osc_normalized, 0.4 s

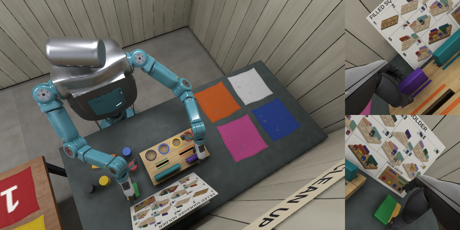R 627 -84 889, 0 1 -100, 99 -17 0, 96, tips 15 -10 123, 21 101 126, 4 103 126. L 638 330 877, -2 -5 -100, -100 6 2, 42, tips 15 -18 125, 21 -76 126, 5 -75 125. Base. Camera 761 25 2016, -34 24 -91, 48 88 6

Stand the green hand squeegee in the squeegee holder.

[0.000, -0.002, -0.020, 0.000, 0.000, 0.000, -1.00, 0.000, 0.000, 0.000, 0.000, 0.000, 0.000, 0.000, 0.000, 0.000, -0.001, 0.000, 0.043, 0.000, 0.000, 0.000, 0.09, 0.000, 0.000, 0.000, 0.000, 0.000, 0.000, 0.000, 0.000, 0.000, 0.000, 0.000, 0.000]
